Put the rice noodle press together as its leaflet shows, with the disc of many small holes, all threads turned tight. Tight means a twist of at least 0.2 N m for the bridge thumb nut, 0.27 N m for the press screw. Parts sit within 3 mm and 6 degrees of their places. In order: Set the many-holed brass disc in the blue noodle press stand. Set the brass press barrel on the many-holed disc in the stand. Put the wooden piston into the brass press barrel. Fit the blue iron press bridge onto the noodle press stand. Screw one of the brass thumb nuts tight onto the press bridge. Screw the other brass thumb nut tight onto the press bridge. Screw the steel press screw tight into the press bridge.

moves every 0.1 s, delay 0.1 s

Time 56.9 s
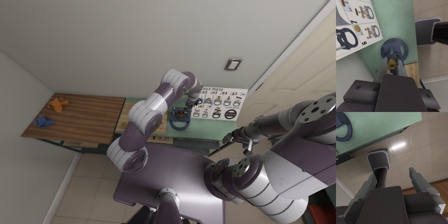C559 R590658293500600500597500478094e567541266 L542682367500600501441501420026e507580326

L498501500500553500500
L498501500500554500500
L498501500500554500500
L498501500500554500500
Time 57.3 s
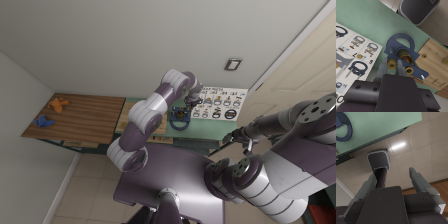C559 R590658293500600500597500478094e567541266 L542682367500600501401500486026e507580326

L498501500500550500500
L498500500500532500500
hold
hold
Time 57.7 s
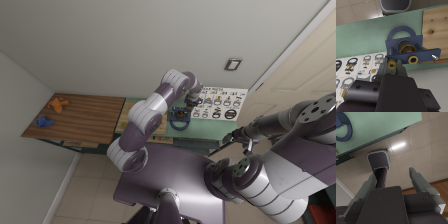C559 R590659293500600500597500478094e567541266 L542682367500600501409500542026e507580326

L498500500500501500500
hold
hold
L498501500500500500512
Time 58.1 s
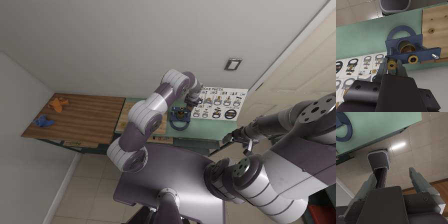C559 R590658293500600500597500478094e567541266 L542682367500600501410500543026e507580326

hold
hold
L499498499
L499498498500496500500
